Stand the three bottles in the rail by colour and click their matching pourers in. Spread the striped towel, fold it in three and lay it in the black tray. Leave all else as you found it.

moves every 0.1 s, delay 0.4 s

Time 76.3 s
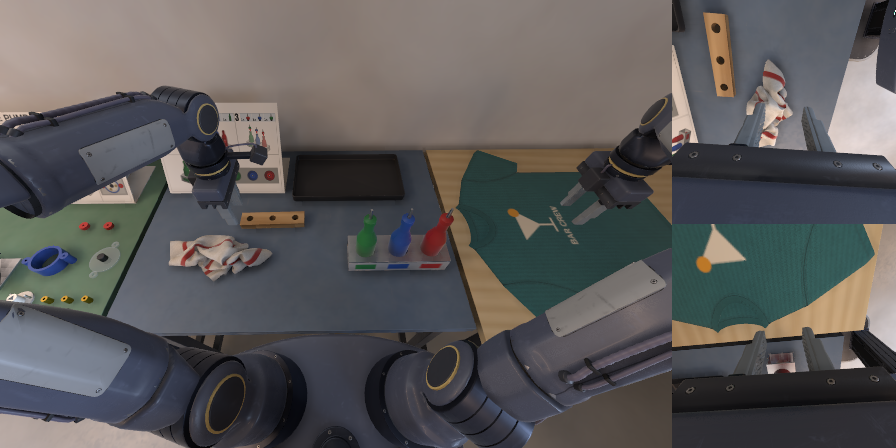C555 R635622345500600500501500400041e594546281 L448618341500600500501500400042e426537269 E500555

B499514500
B497524500
B496534501
B495543501
B494551501
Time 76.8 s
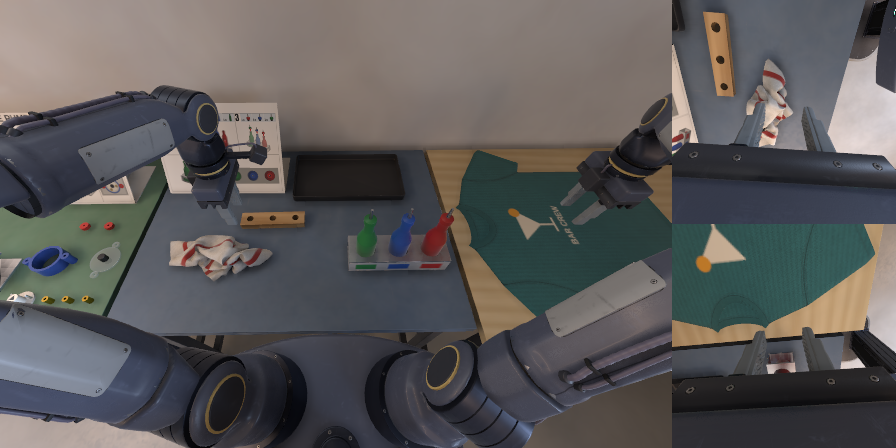C555 R634622345500600500501500400041e593546281 L448618341500600500501500400042e425537269 E500555

B493558501
B493563501
B493568501
B492571501
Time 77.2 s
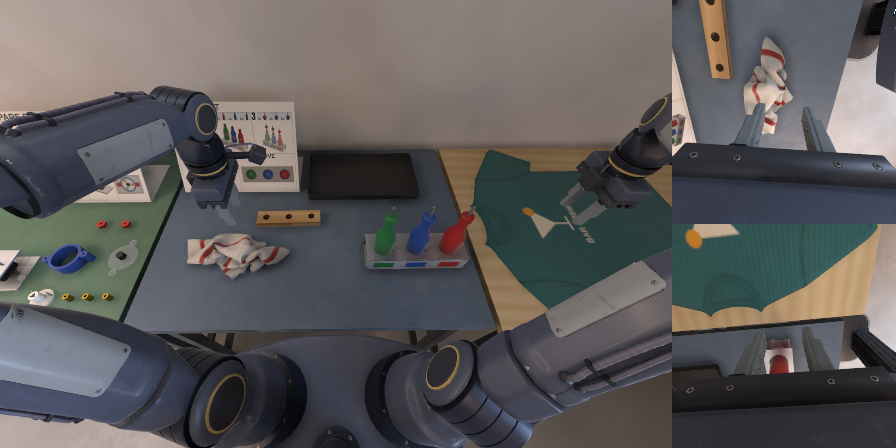C555 R634622345500600500501500400041e593545281 L448618341500600500501500400042e425537269 E500555

B492571501
B492572501
B492571501
B492568501
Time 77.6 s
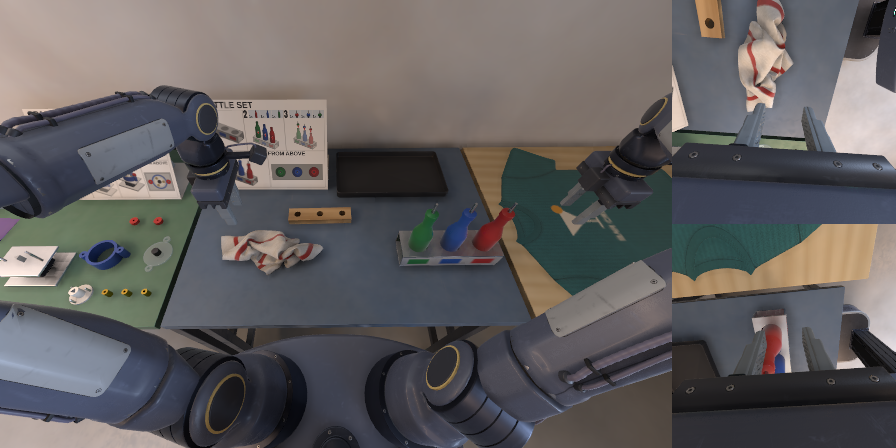C555 R634622345500600500501500400041e597545281 L448618341500600500501500400042e429537269 E500555

B493563501
B494556501
B494550501
B495541501
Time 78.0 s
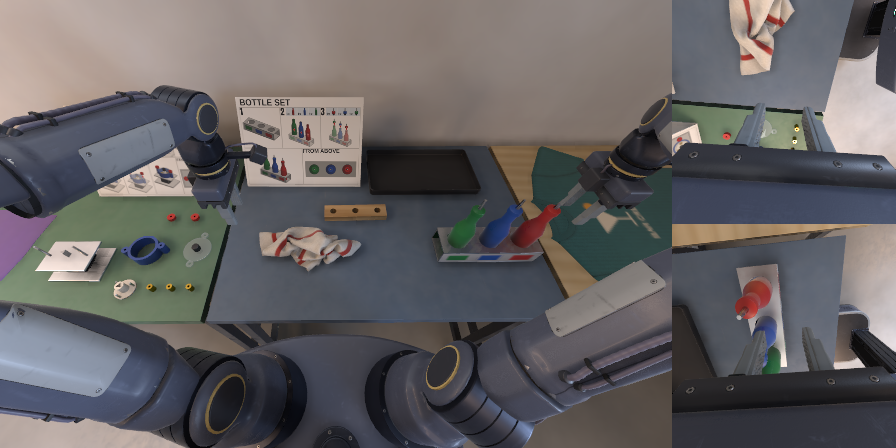C555 R635622345500600500501500400041e594546281 L448618341500600500501500400042e426537269 E500555

B496533501
B498523501
B499512500
hold
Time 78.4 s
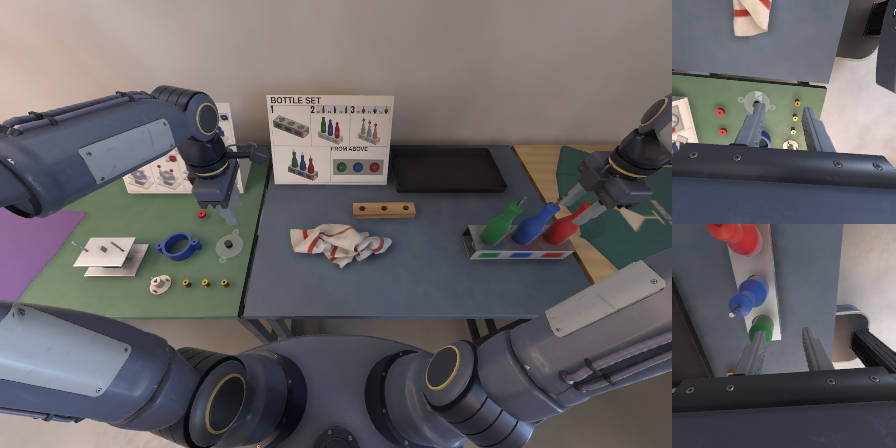C555 R635622345500600500501500400041e596546281 L448618341500600500501500400042e429537269 E500555

hold
hold
hold
hold
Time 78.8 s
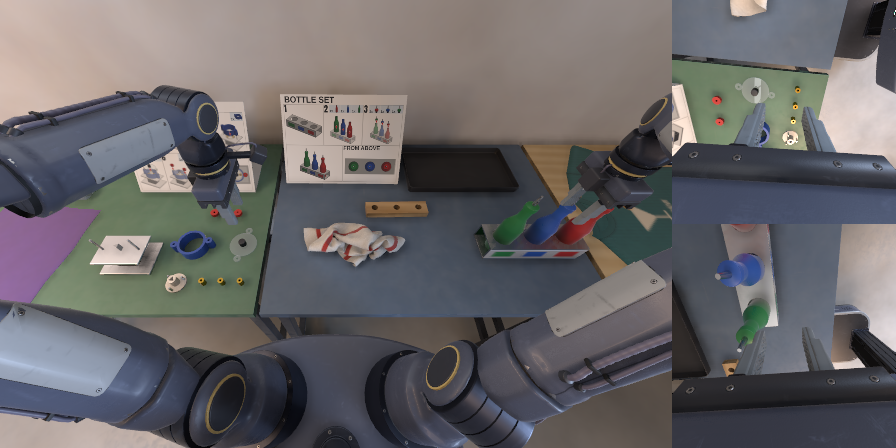C555 R635622345500600500501500400041e595546281 L449618341500600500501500400042e427537269 E500555

L506511505
L513523512500499500500
L519535519
L522539522500498500500
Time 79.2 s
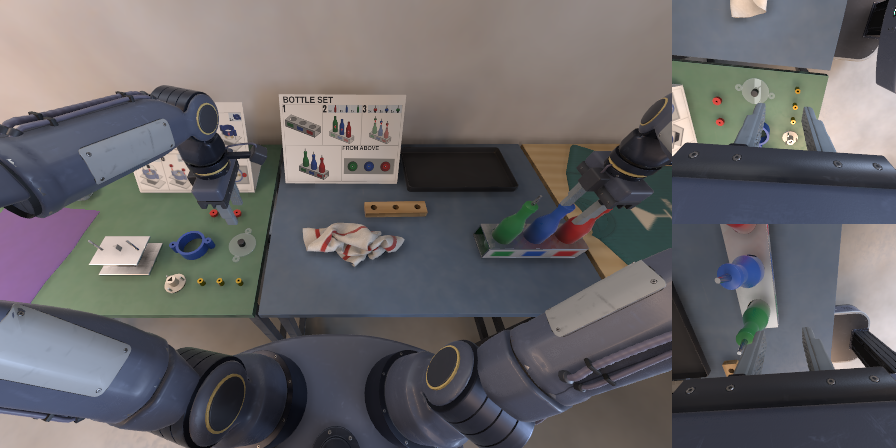C555 R635622345500600500501500400041e594546281 L448618341500600500501500400042e426537269 E500555

L524541522
L524542522501498499500
L524542523501498499500
L524543523501498500500
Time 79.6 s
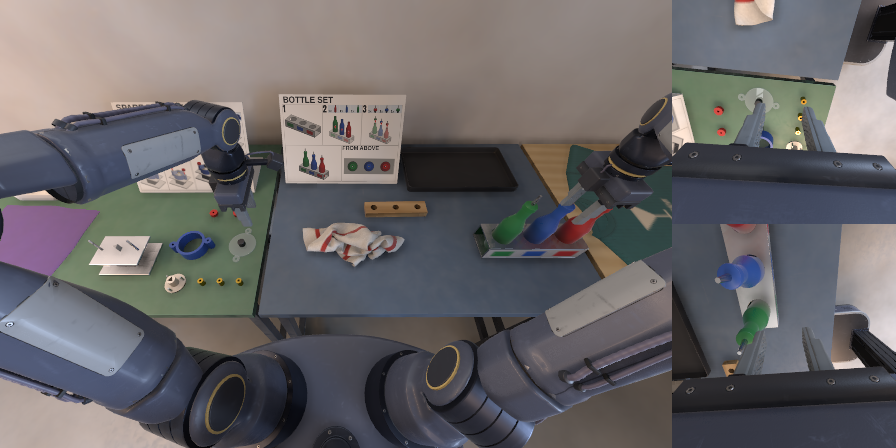C555 R635622345500600500501500400041e594546281 L453626346500600500502500400042e428538278 E500555

L524543524501498500500
L524542523
L524543523501498499500
L523541523
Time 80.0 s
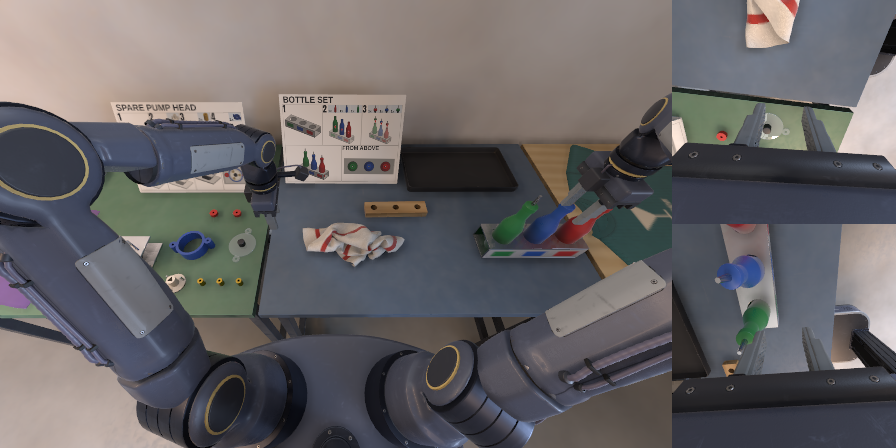C555 R635622345500600500501500400041e594545281 L464646357500600499505499400042e434543296 E500555

L519534519501499500500
L515526514501499500500
L508514507
L502505503
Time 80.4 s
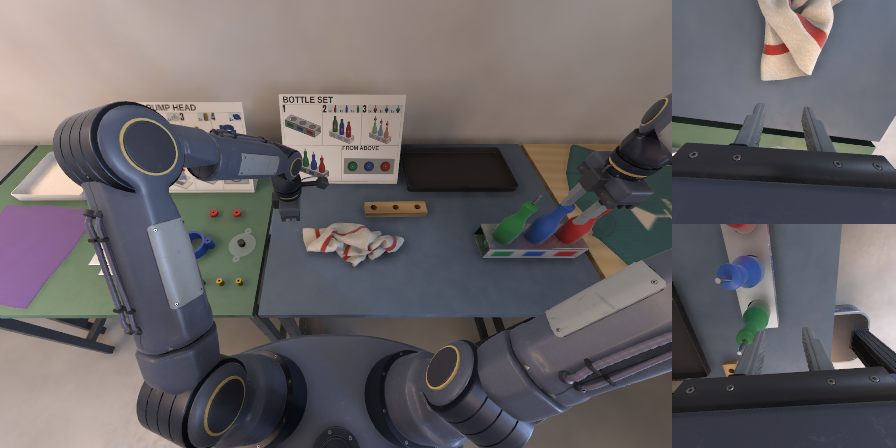C555 R635622345500600500501500400041e593545280 L474664366500600500508500400042e443553313 E500555

hold
L499499499
hold
hold
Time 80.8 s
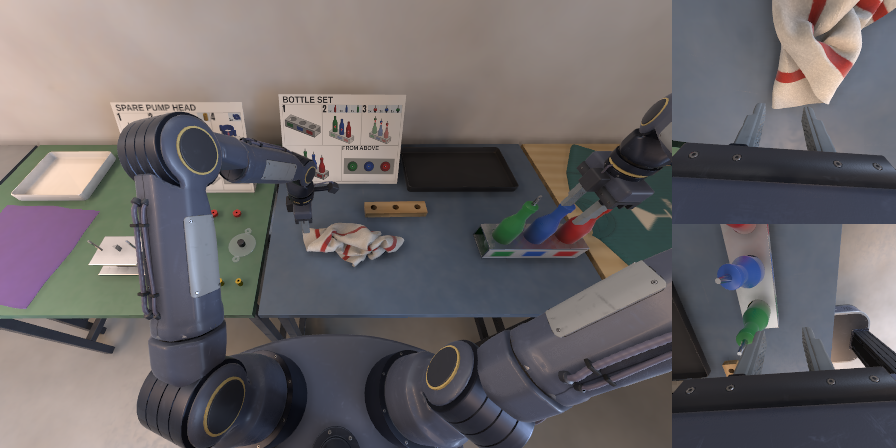C555 R634622345500600500501500400041e593545280 L479673371500600500509500400042e449561322 E500555

hold
R498499499
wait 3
L499509499
L499519499
L498526499
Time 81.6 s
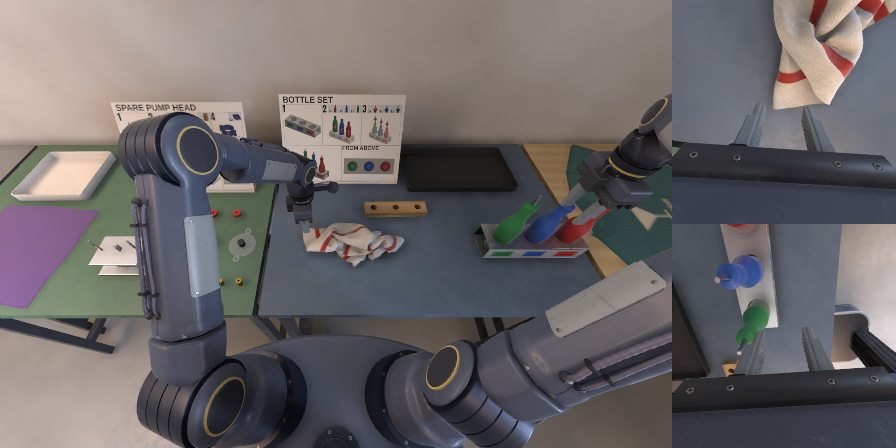C555 R634622345500600500501500400041e593545280 L479673372500600500509500400042e449561322 E500555

L498525500
L499520500
L499514499
L499509499
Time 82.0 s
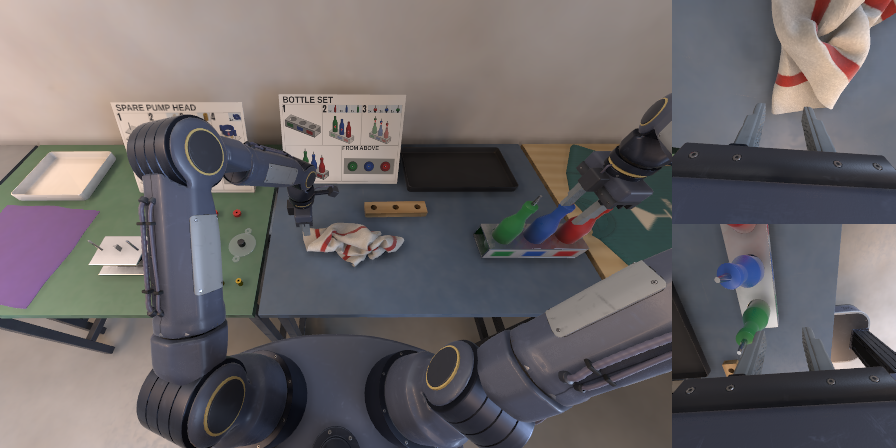C555 R634622345500600500501500400041e593545280 L479678372500600500509500400042e450563324 E500555

L499507499
hold
hold
hold
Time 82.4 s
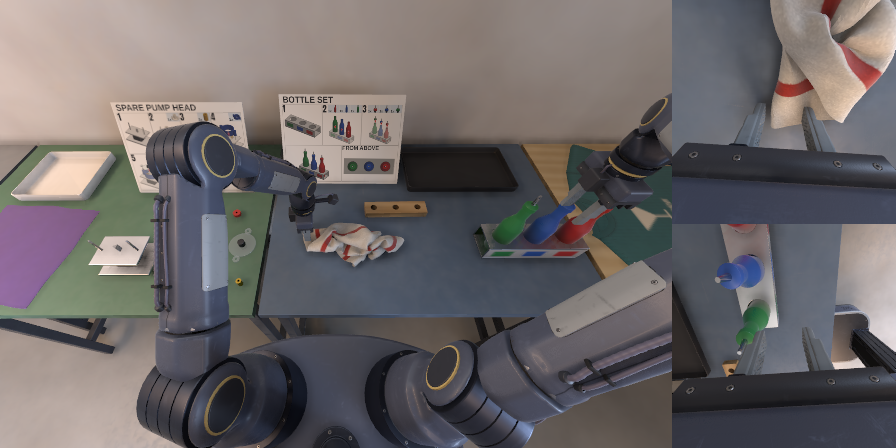C555 R634622345500600500501500400041e593545280 L479686372500600500509500400042e451568327 E500555

L499502499500500500460
L499501499500500500460
L499501499501500500460
hold
L499501500501500500465
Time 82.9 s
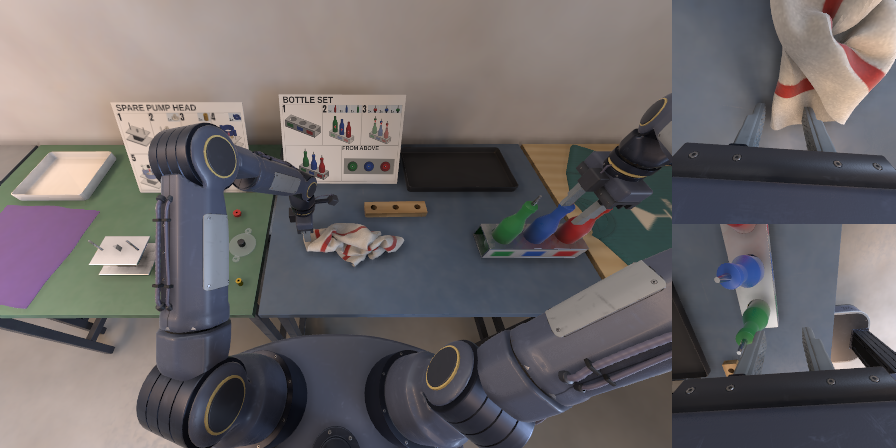C555 R634622345500600500501500400041e593545281 L479687372500600500509500400043e451569328 E500555

L499501500
hold
hold
L499500499
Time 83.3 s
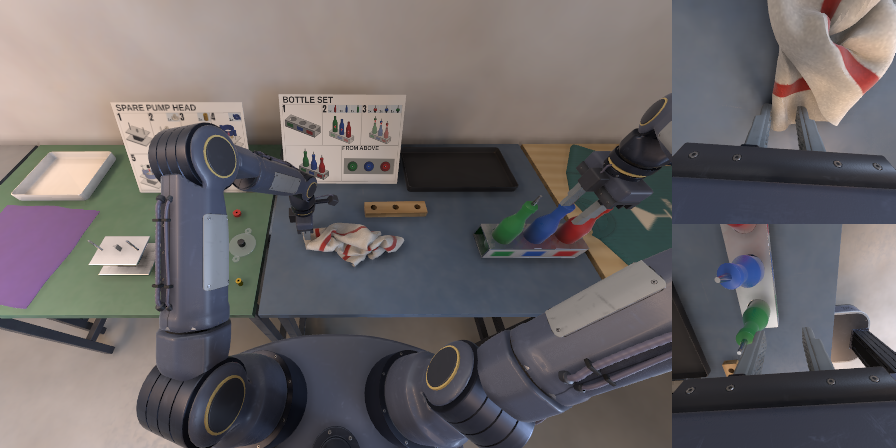C555 R634622345500600500501500400041e593545281 L479687372500600500509500400021e451569328 E500555

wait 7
R495497500 L502486497501500499500
R490495501 L506471494501500498500
R486493502 L509457491502500497500
R484492502 L510452489502500497500
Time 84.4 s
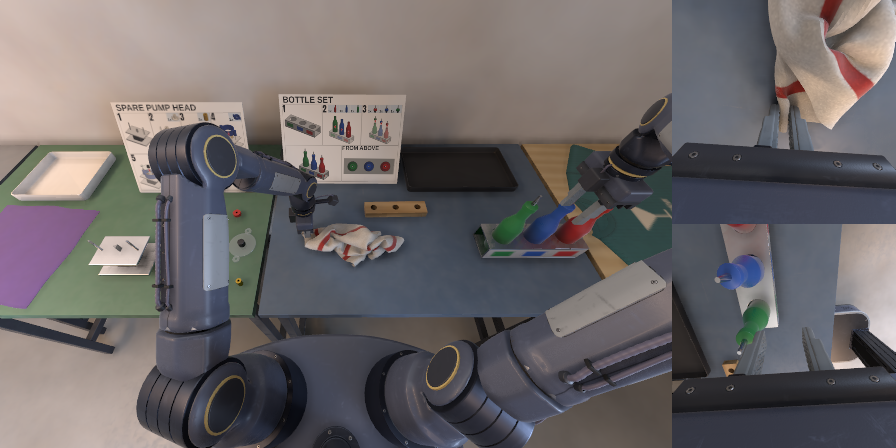C555 R634622345500600500501500400041e593545280 L479686372500600500509500400011e452569328 E500555

R483492503 L511448488502500497500
R483492503 L512447488502500497500
R483493503 L511448488503500497500
R482493504 L512448487503499496500
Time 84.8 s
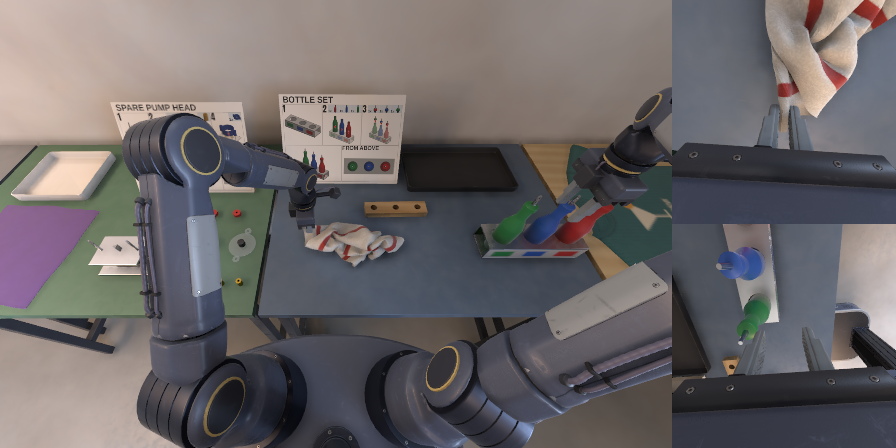C555 R631621346500600500501500400041e592545279 L481677370502600502509502400011e450562322 E500555

R482493503 L513448486503499496500
R482494502 L514450485502500496500
R481495502 L516450484503500496500
R481495503 L517450484503499496500
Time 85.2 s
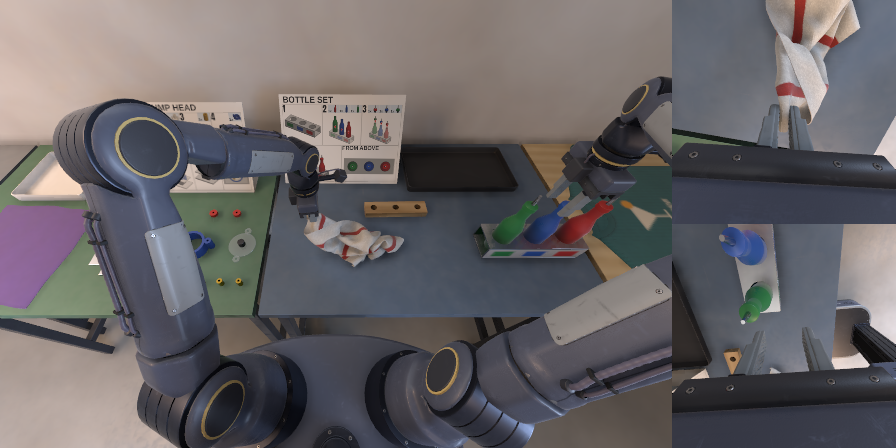C555 R625618347500600500501500400041e590543278 L486655366506600506509505401011e446550310 E500555

R481496503 L517451482503499496500
R481497502 L518452482503500496500
R480497502 L520453481503500496500
R480497502 L520454480503499495500
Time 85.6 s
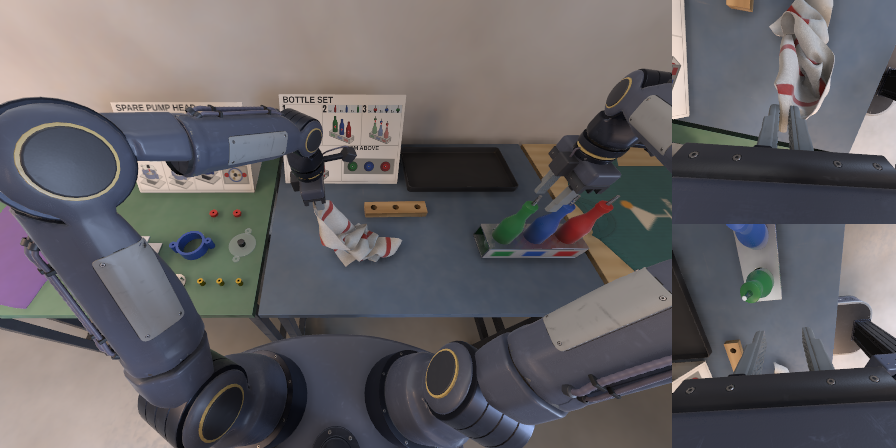C555 R616615349500600500501500400041e589542277 L494632359513599511511510401011e442542297 E500555

R479498502 L521453479504499495500
R479499502501500500500 L522454478504499495500
R479499502 L523454478504499495500
R480499501 L523455478504499495500
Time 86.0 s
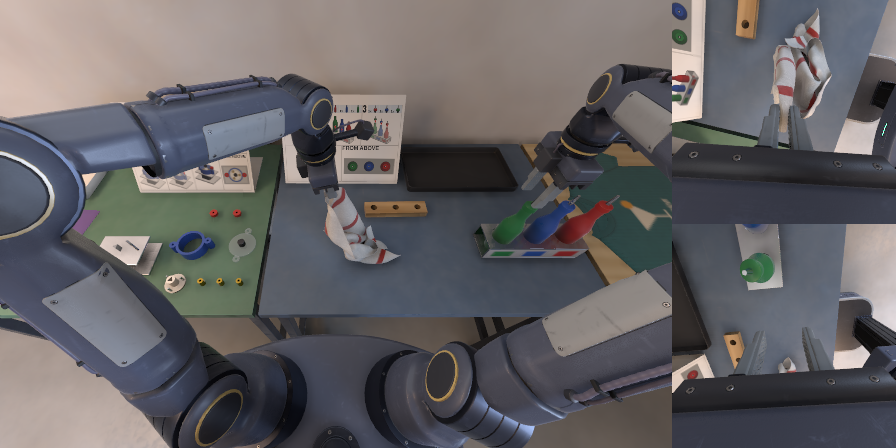C555 R609614351500600500501500400041e588541277 L502612352518597516512514402010e440538287 E500555

R480499502 L522455478504499495500
R479500502 L523454477504499495500
R479499502 L523455477504499495500
R479499502 L523455478504499495500
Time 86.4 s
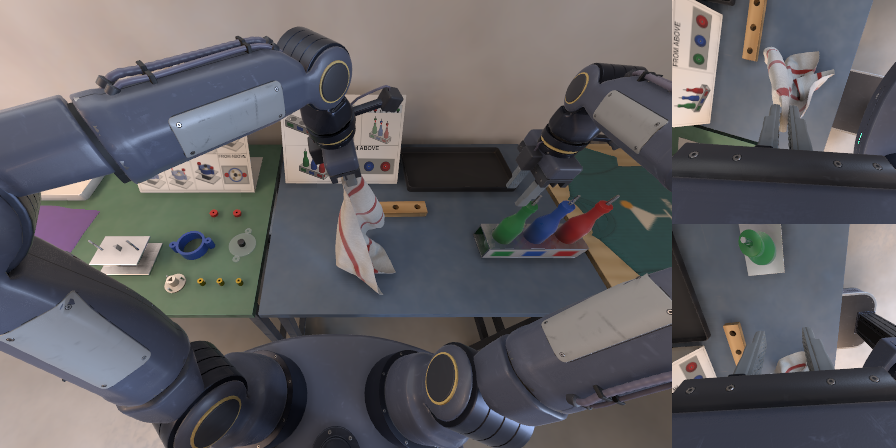C555 R602614352500600500501500400041e586541276 L510595345524595521515518403009e438536279 E500555

R479499502 L523454478504499495500
R480500501 L521456479504499495500
R483499501 L518463481503499496500
R486499501 L514471485502500497500
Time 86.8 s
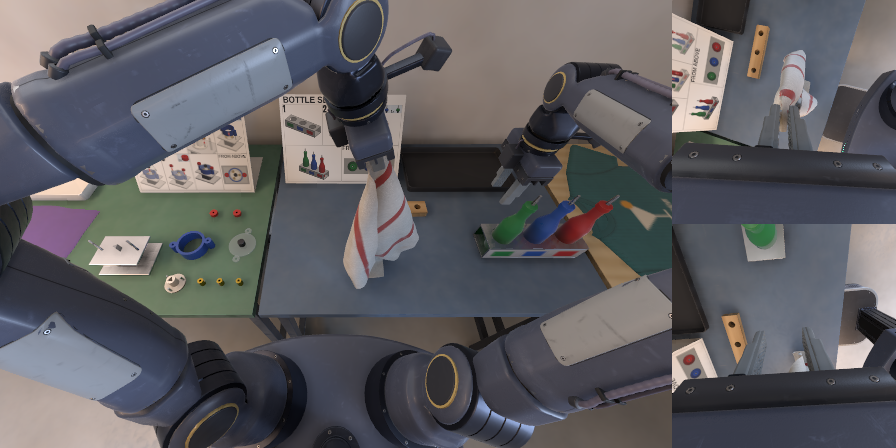C555 R593614353500600500501500400041e585540276 L521575335530591528518523404009e439535275 E500555

R493499500 L508485492501500498500
L502494496
hold
hold
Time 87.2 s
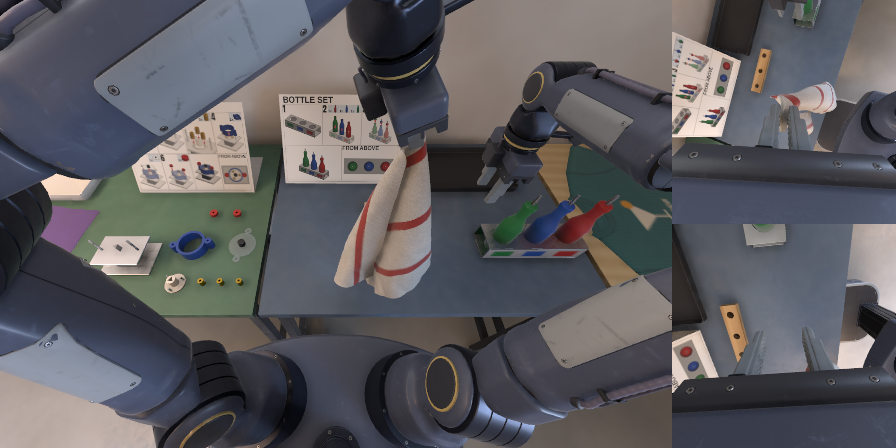C555 R585614354500600500501500400041e585540277 L529558327535588532521527406009e443534275 E500555

L499499499
hold
hold
hold
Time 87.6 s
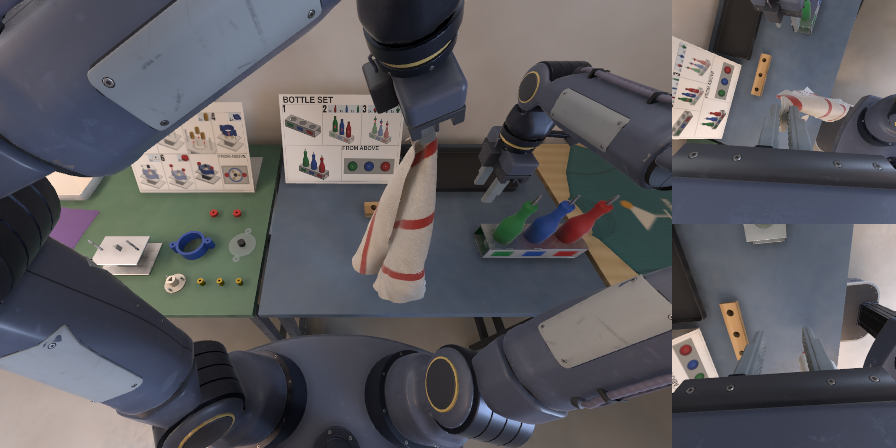C555 R584614354500600500501500400041e584540277 L531556326536587533521527406009e444534275 E500555

hold
hold
hold
hold
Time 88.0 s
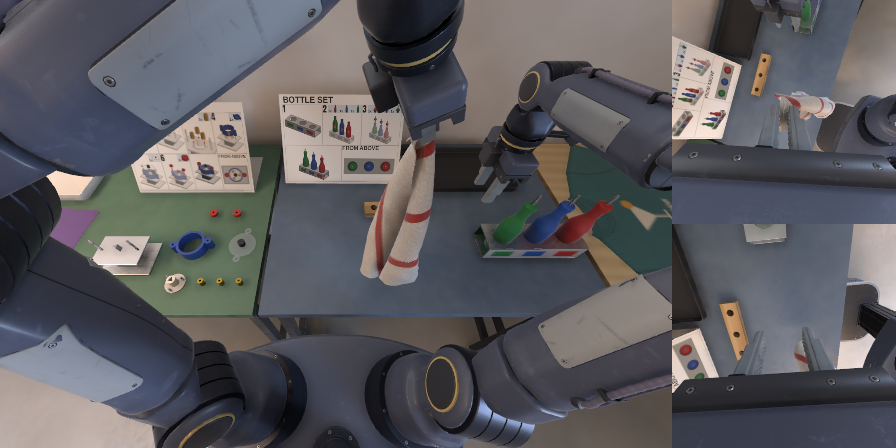C555 R584614354500600500501500400041e584540277 L531556326536587533521527406009e444534275 E500555

hold
hold
hold
hold
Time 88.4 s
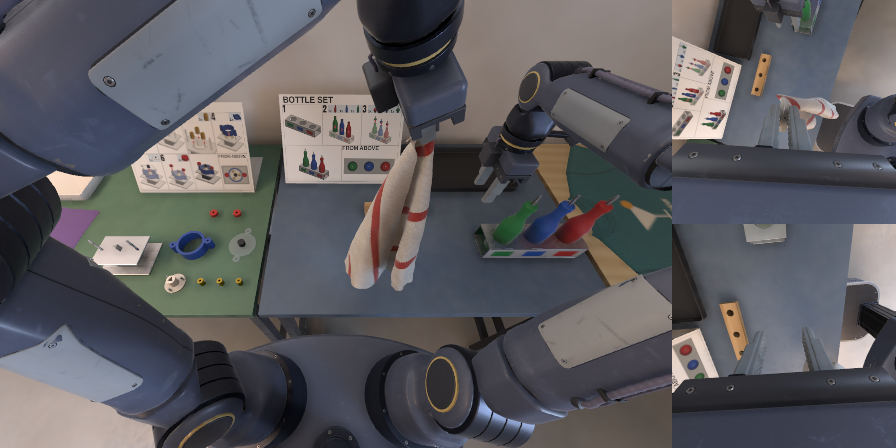C555 R584614354500600500501500400041e584540277 L531556326536587533521527406009e444534275 E500555

hold
hold
hold
hold
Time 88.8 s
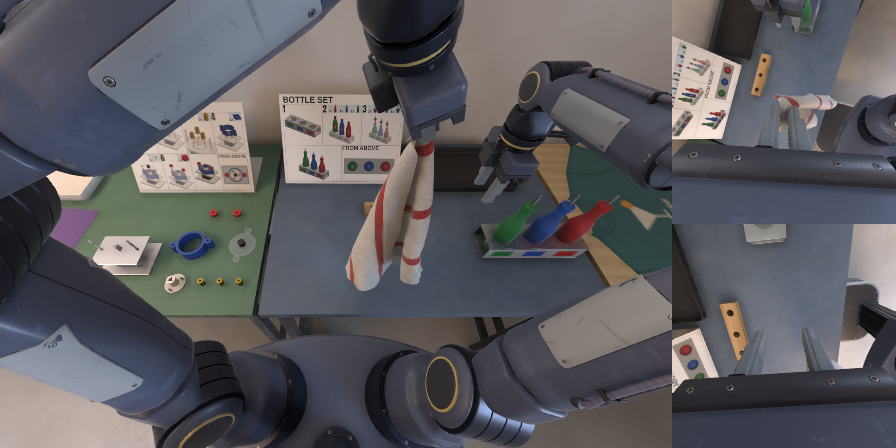C555 R584614354500600500501500400041e584540277 L531556326536587533521527406009e444534275 E500555

hold
hold
hold
hold
